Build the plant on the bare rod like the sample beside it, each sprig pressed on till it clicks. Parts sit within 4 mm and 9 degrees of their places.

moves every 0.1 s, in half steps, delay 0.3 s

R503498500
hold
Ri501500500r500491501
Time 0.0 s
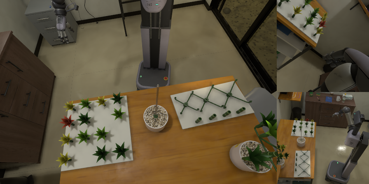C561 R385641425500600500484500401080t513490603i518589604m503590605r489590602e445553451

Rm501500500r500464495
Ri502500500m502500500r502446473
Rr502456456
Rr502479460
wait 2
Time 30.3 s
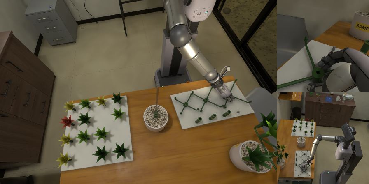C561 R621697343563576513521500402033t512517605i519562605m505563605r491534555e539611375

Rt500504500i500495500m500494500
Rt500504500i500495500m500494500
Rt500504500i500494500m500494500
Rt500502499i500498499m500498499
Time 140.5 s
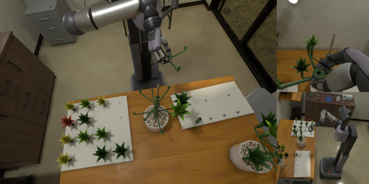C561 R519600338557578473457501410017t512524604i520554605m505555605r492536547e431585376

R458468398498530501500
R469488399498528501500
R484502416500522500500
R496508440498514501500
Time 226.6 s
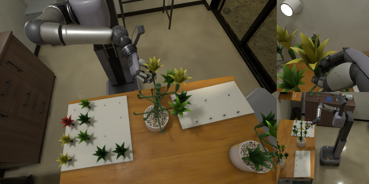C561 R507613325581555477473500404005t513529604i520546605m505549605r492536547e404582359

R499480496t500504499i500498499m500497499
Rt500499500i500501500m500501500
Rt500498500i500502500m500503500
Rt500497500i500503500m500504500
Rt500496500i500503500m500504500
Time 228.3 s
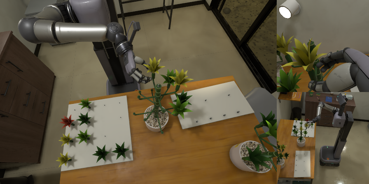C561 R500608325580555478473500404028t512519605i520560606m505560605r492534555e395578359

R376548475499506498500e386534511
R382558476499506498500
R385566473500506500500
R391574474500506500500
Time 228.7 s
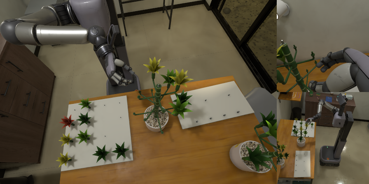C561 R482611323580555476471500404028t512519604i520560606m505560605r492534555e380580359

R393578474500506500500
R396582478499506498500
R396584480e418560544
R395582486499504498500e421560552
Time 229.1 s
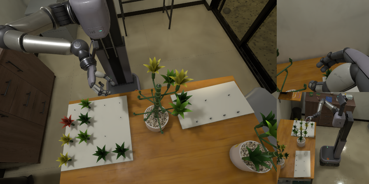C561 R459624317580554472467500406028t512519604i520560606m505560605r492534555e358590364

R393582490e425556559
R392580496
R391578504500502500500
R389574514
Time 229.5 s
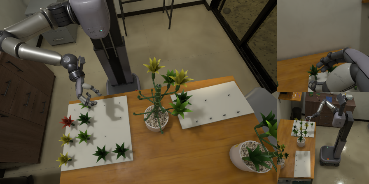C561 R443637314579553470465500406028t512519604i520560606m505560605r492534555e347598370

R387572525500502497500
R388566535499504498500
R391564545
R394560556500506500500
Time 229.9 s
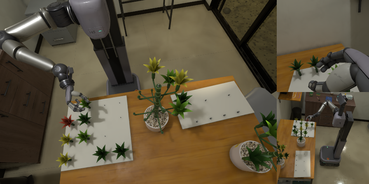C561 R421652314579552469464500407028t512519604i520560606m505560605r492534555e332607386

R397562563500506500500
R409568572499510498500
R424576578499514498500
R452584578499518498500
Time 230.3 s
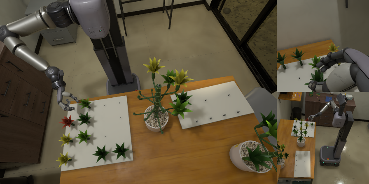C561 R401664322579552467461500408028t512519604i520560606m505560605r492534555e324610404

R483588569499520498500
R521584547499518498500
R547576521500514500500
R554558498500510500500
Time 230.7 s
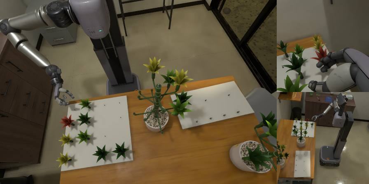C561 R388677335576551459453500412028t512519604i520560606m505560605r492534555e323611411

R547538486e532534431
R530518487
hold
hold
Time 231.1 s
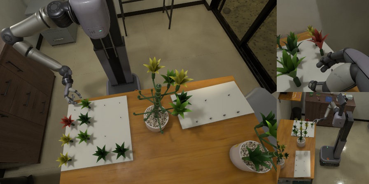C561 R395690339573550453446500416028t512519604i520560606m505560605r492534555e328617395

hold
hold
hold
R503500500
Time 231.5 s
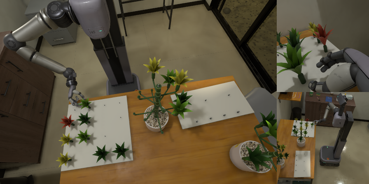C561 R397691337573550453445500416028t512519604i520560606m505560605r492534555e329619393

R504500499
hold
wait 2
R515506490
R532516482
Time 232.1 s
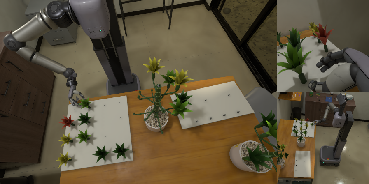C561 R397692337573550453445500416028t512519604i520560606m505560605r492534555e330619393

R541522475
R543522474
R535516477
R530512484
R518506491
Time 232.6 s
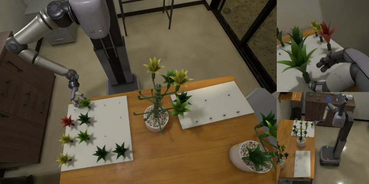C561 R402694334573550453446500416028t512519604i520560606m505560605r492534555e334622386

hold
hold
Rt500504500i500494500m500495500
Rt500505500
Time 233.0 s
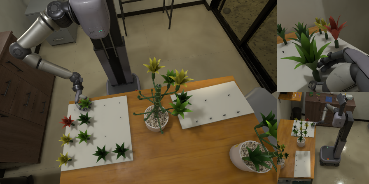C561 R407697331573550453446500416028t512519604i520560606m505560605r492534555e338624382

Rt500505500i500493500m500495500
Rt500504500i500493500m500494500
Rt500504500i500493500m500495500
Rt500504500i500493499m500494500
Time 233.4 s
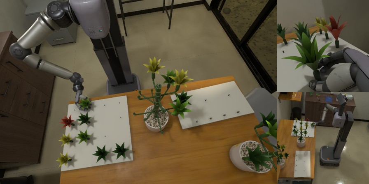C561 R407697331573550453445500416020t513522604i520555606m505556605r492534555e338624382

Rt500504500i500493499m500494500
Rt500501500i499498499m500494500
Ri499498499m500499499
R504500502t501506498i498496498m500498498
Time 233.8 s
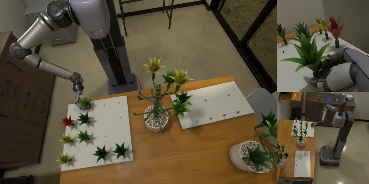C561 R407696331573550453445500416010t513526605i521548606m505550606r492534555e338624382

Rt501511497i499494498m499496497r500500498
Rt501511497
R501498502i499494498r500500497
R501486502
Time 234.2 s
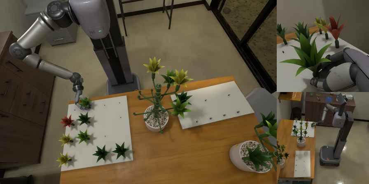C561 R407696331573550453445500416008t513527604i520547605m506548605r492534555e338624382

R501472502m500495498r500500498
R503460500i498494498r500500498
R503458500
R502468499r500500498
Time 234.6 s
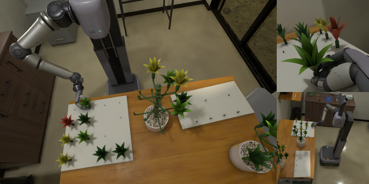C561 R407695331573550453445500416007t512528604i521547605m505548605r492534552e337623383

hold
R501494502r500500498
hold
hold
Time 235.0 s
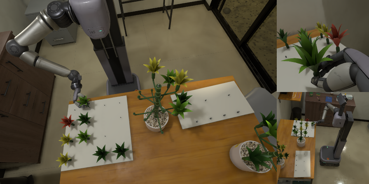C561 R407690331573550453445500416007t512528604i520547605m505548605r492534550e335620385

Rr500501499
hold
R503490500
R506472498
R517448492500494500500m500497499r499501499
R535428483500488500500
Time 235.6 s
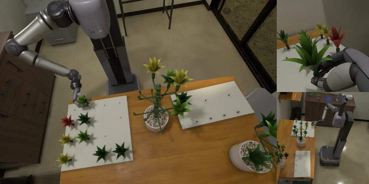C561 R407689331573550453445500416006t512528604i520546605m505547605r492535548e335620385

R555418472501480502500
R576418463503476500500e511472479
R589422458503474500500
R597426459503476500500
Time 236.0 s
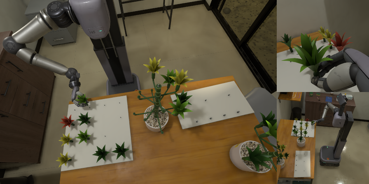C561 R410680329574550456449500414006t512528604i520546605m505548605r491536547e333615386

R600426462501480502500
R601424469503488500500
R601422479504494502500
R601420489504502502500
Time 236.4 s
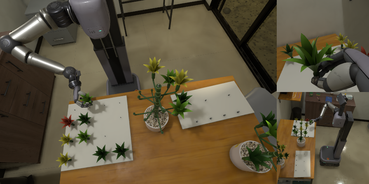C561 R426667323580551468462501407006t512528604i520546605m505548605r491536547e339610377

R603420498505506503500
R602420504505510503500e588452446
R602420506504512502500e593454453
R601420509504514502500e597456459
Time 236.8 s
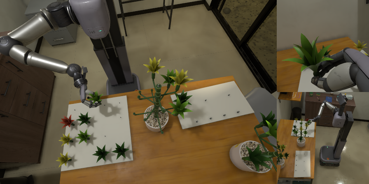C561 R443653319580552472465503406006t512528604i520546605m505548605r491536547e351601366

R603418508503514500500t500509497
R604420510503512500500
R600424508500512500500
R595432507500512500500
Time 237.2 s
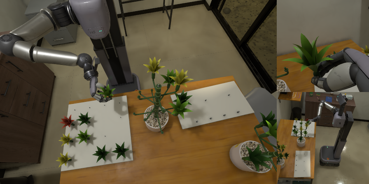C561 R461639320577554468458505409006t512528604i520546605m505548605r491536547e368593359

R581444505500510500500
R562460502
R541476501500504500500
hold
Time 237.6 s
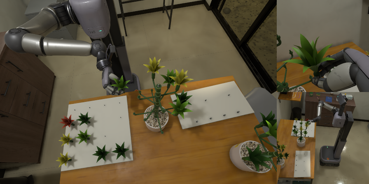C561 R476628320575555463452506412006t511528604i520546605m505548605r491536547e382587356

hold
hold
hold
hold
